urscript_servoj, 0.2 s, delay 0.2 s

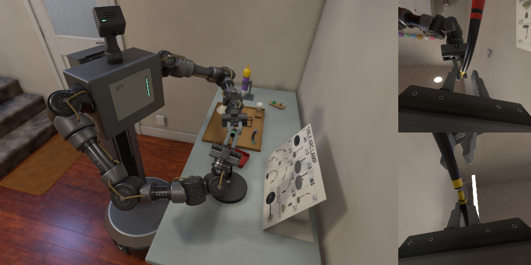R joints 48 5 -42 69 -24 55 61, 583 76 357, -9 75 65, -97 -22 13, 14. L joints 52 57 -70 117 5 7 -119, 553 142 297, 48 -87 8, 87 49 11, 33. Torso joints 709. Base. Camera 858 -532 863, -46 64 -62, 81 59 0
servoj([0.8291, 0.0904, -0.7394, 1.2015, -0.4189, 0.9533, 1.0572]) # right
rq_move(222) # right
servoj([0.8994, 0.9996, -1.2141, 2.0383, 0.0798, 0.1284, -2.0827]) # left
rq_move(179) # left
set_torso([0.709])
set_base([0.000, 0.000, 0.0000])

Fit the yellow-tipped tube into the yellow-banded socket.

servoj([0.8511, 0.0894, -0.7685, 1.1633, -0.4238, 1.0060, 1.0366]) # right
rq_move(255) # right
servoj([0.9278, 0.9331, -1.2319, 2.0156, 0.0790, 0.0770, -2.0832]) # left
set_torso([0.710])
set_base([0.000, 0.000, -0.0002])
